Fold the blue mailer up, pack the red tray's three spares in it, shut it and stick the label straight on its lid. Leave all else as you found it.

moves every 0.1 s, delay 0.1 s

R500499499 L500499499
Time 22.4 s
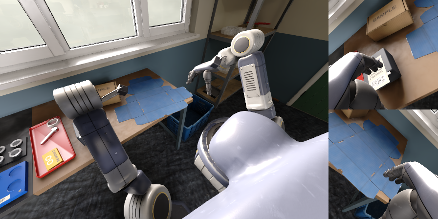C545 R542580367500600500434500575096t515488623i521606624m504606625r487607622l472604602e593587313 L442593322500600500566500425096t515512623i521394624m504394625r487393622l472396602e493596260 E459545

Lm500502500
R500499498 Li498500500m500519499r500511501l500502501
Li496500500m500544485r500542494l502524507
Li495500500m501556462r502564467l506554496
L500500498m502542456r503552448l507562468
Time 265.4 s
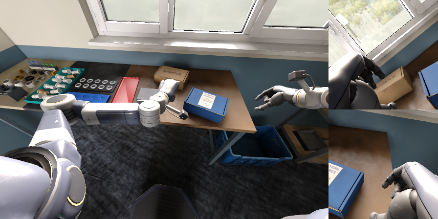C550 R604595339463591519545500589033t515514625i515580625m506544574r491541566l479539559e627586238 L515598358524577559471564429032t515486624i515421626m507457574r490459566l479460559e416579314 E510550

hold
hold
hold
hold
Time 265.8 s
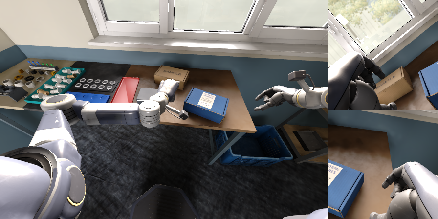C550 R604595339463591519545500589033t515514625i515580625m506544574r491541566l479539559e627586238 L515597358524577559471564429032t515486624i515421626m507457574r490459566l479460559e416579314 E510550

hold
hold
hold
hold
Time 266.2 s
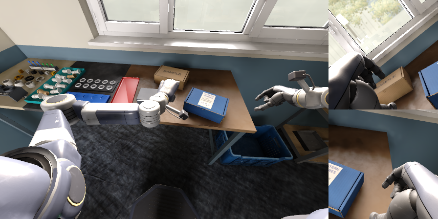C550 R604595339463591519545500589033t515514625i515580625m506544574r491541566l479539559e627586238 L515598358524577559471564429032t515486624i515421626m507457574r490459566l479460559e416579314 E510550

done
